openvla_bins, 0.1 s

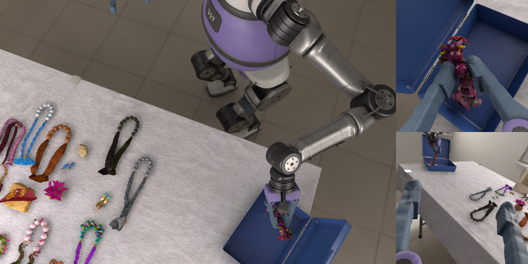R -221 -419 1037, 36 89 -28, -93 34 -13, 100. L 237 256 913, 8 90 42, -99 10 -4, 15. Camera 1825, 0 -37 -93

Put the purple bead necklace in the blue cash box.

128 128 128 128 128 128 255 124 137 137 131 127 129 0
